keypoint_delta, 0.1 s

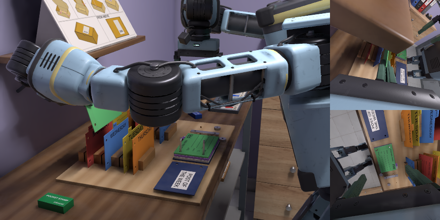R 95 267 1098, 0 100 0, -95 0 32, 109. L -200 283 946, 43 62 66, 90 -30 -30, 1. Base. Camera 1357, 0 31 95, 100 0 0

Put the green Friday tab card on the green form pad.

R500500500 L523510501519488494529491491
